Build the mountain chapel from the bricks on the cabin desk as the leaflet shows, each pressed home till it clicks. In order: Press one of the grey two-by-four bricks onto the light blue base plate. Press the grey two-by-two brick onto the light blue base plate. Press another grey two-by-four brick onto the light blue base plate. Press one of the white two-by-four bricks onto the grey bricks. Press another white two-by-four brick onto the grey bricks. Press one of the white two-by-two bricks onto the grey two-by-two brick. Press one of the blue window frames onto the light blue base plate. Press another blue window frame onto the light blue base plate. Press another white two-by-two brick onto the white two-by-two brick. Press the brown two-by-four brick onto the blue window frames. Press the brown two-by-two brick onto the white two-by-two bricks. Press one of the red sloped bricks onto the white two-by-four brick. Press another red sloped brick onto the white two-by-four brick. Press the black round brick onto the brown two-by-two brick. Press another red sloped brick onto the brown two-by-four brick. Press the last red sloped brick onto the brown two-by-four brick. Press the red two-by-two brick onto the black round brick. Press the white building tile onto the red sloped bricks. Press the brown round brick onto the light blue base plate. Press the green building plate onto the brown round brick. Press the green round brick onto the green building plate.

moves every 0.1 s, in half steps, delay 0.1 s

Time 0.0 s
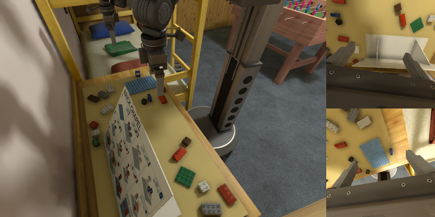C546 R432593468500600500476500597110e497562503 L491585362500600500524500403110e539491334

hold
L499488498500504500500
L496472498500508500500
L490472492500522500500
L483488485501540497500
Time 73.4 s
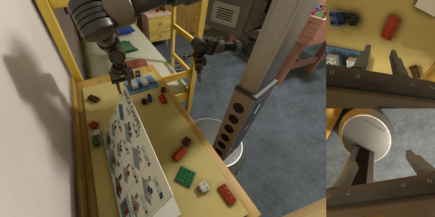C546 R557663482518598500514497599110e624614489 L443643415500600500408500460044e452535368

L448512407500502500503
L450516406500502500500
L450518406501502502504
L449518404501502502500
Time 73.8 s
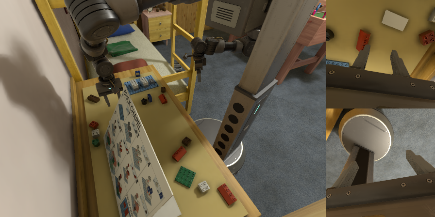C546 R557663482518598500514497599110e624614489 L432646395501600500408501461048e456531361

L450518406500502500500
L450520406498502501500
L451520410498502501500
L455516420
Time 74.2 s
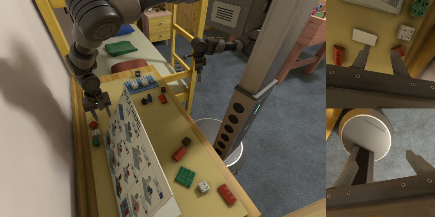C546 R557663482518598500514497599110e624614489 L422651376500600500407500463048e457531360

L462514431500502500500
L477514455
L487514475
L496510491
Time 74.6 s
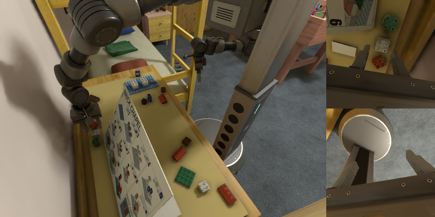C546 R557663482518598500514497599110e624614489 L416653365501600500407501464048e456534361

hold
hold
hold
L501516502
L501534502
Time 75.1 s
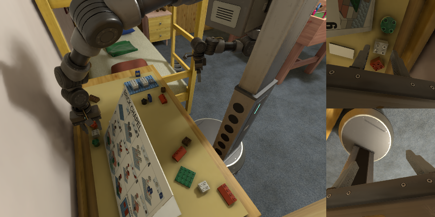C546 R557663482518598500514497599110e624614489 L416654365500600500407500463048e456536362

L501538502
L500528500
L500514500
hold
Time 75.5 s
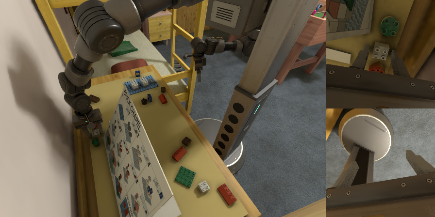C546 R557663482518598500514497599110e624614489 L416661365501600500407501463048e456542365

hold
L500498500500502500460
L500500500500502500460
L500500500500500500460
